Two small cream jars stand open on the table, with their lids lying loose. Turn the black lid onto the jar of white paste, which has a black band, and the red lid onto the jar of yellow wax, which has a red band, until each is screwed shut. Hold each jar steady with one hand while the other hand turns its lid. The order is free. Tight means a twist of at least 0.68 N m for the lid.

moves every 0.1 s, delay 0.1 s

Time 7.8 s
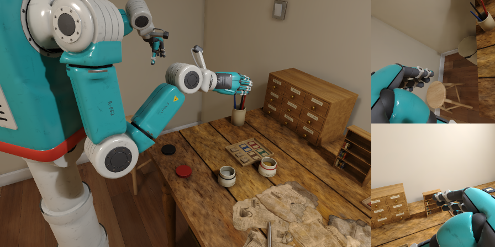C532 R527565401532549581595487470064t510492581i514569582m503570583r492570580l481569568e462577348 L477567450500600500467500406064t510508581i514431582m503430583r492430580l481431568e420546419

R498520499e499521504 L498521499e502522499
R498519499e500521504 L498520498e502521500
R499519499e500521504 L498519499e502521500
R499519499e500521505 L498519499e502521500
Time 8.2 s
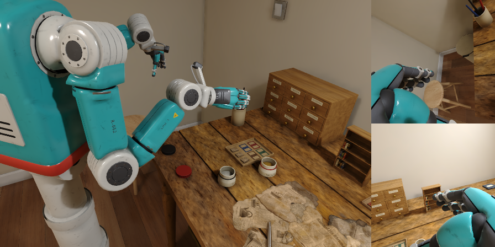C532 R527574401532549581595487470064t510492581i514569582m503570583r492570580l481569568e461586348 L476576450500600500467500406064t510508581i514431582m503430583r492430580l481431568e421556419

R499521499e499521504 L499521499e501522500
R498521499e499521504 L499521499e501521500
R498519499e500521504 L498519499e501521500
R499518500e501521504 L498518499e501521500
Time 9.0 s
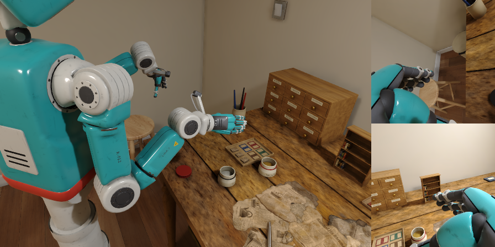C532 R527592401532549581595487470064t510492581i514569582m503570583r492570580l481569568e460604351 L476594450500600500467500406064t510508581i514431582m503430583r492430580l481431568e421575419

R499520499e500521504 L499520499e502521500
R499520499e500521504 L499520499e502521500
R499520499e500521504 L498520499e501522500
R498519499e500521504 L498519499e501521500
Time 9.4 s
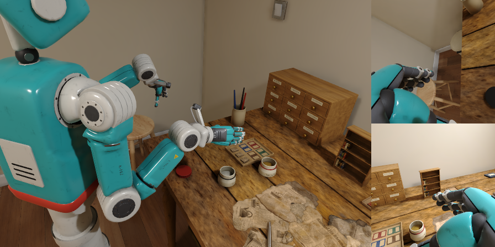C532 R527601401532549581595487470064t510492581i514569582m503570583r492570580l481569568e459613352 L477603450500600500467500406064t510508581i514431582m503430583r492430580l481431568e422585419

R498520499e499521504 L498520499e502522500
R499520500e500521504 L499520499e502522500
R499519500e500521504 L499520499e502522500
R499519499e499521504 L498519499e502522500
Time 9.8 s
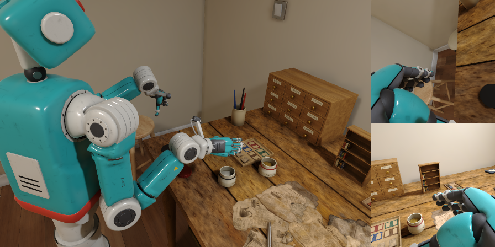C532 R527610401532549581595487470064t510492581i514569582m503570583r492570580l481569568e459623353 L477612450500600500467500406064t510508581i514431582m503430583r492430580l481431568e422595419

R498519499e499521504 L498519499e501522500
R498520499e499521505 L498520499e502522500
R499519499e500521505 L498519499e502522500
R499517499e501521506 L499516499e503520500
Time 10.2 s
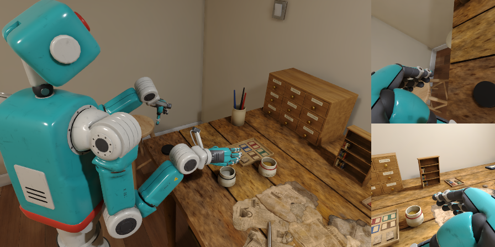C532 R527619401532549581595487470064t510492581i514569582m503570583r492570580l481569568e458632354 L476620450500600500467500406064t510508581i514431582m503430583r492430580l481431568e422605418

R499513499e503521506 L499513499e503519501
R499510499e502516506 L498510500e503515500
R499507499e500509505 L498507500e502509499
Re499504505 Le501504498
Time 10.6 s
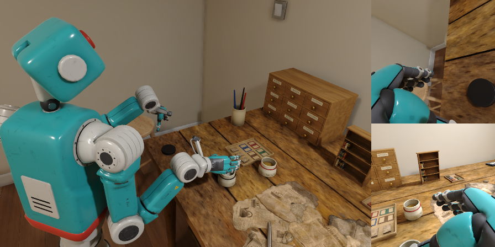C532 R527625401532549581595487470064t510492581i514569582m503570583r492570580l481569568e458640356 L476627450500600500467500406064t510508581i514431582m503430583r492430580l481431568e423613418

hold
hold
L499501499
R499505499e506504490 L499505499e503506497
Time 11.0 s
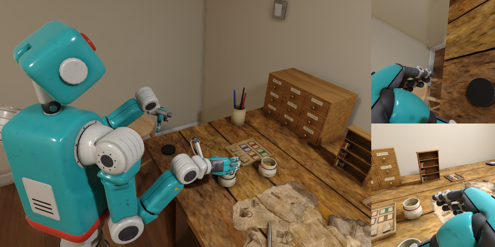C532 R527626401532549581595487470064t510492581i514569582m503570583r492570580l481569568e458641357 L476627450500600500467500406064t510508581i514431582m503430583r492430580l481431568e424615418

R499513500e514510477 L499513499e505517493
R499521500e518514471 L499521499e506524492
R499525499e518514471 L499525499e505527492
R499524499e519512473 L498524499e505526493
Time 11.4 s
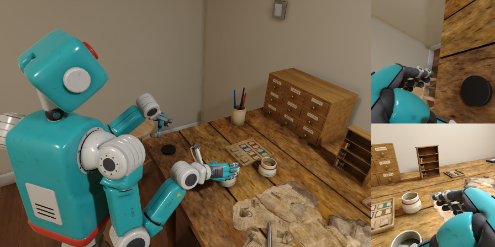C532 R527633401532549581595487470064t510492581i514569582m503570583r492570580l481569568e462644348 L477635450500600500467500406064t510508581i514431582m503430583r492430580l481431568e425621415

R498520499e522509475 L498520499e505524495
R498512499e520510484 L499513499e504518499
Re511506495 L499504499
hold
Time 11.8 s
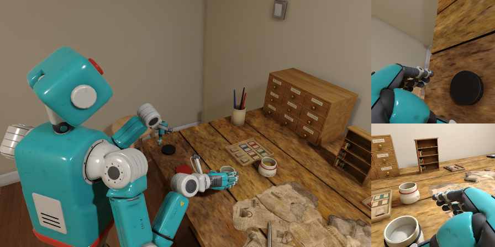C532 R527641400532549581595487470064t510492581i514569582m503570583r492570580l481569568e470649338 L477642450500600500467500406064t510508581i514431582m503430583r492430580l481431568e427632413

hold
hold
hold
R501509503 L502511504
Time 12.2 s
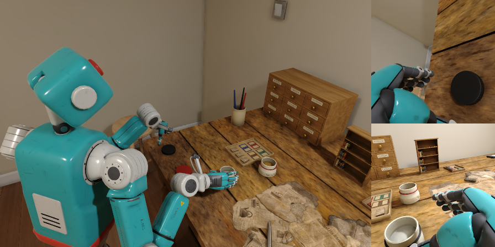C532 R527640400532549581595487470064t510492581i514569582m503570583r492570580l481569568e471649337 L476642450500600500467500406064t510508581i514431582m503430583r492430580l481431568e427632414

R502518506e499502504 L506521509e496498507
R504524509e502502504 L507529511e494497510
R505526511e501504509 L506532510e495497509
R506523515e501507517 L503529505e496498506
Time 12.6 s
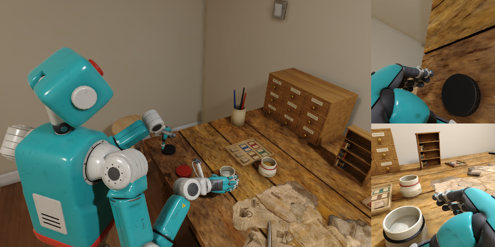C532 R529649404532549581595487470064t510492581i514569582m503570583r492570580l481569568e470650338 L479652454500600500467500406064t510508581i514431582m503430583r492430580l481431568e426631416

R507519518e506506519 L500522501e496500504
R506513517e509504517 L499512500
R504508513e507503514
R502504507e503502509
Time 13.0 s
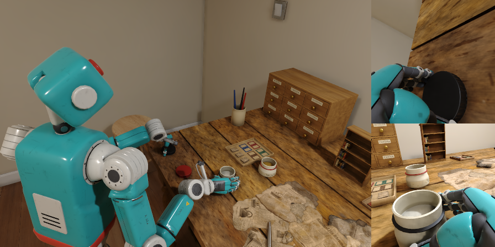C532 R532656411532549581595487470064t510492581i514569582m503570583r492570580l481569568e472652345 L480660455500600500467500405064t510508581i514431582m503430583r492430580l481431568e424631418

Rt500505501i500496501m500495500r500495500l500497502e502501504 Lt500495501i500504501m500505500r500505500l500503502
R499499499i500495501 L498499499i500505501
Rt500506500i500494500m500495500r500495500l500496502 Lt500494500i500506500m500505500r500505500l500504502
Rt500505500i500496500m500495500r500495500l500496502 Lt500495500i500504500m500505500r500505500l500504502
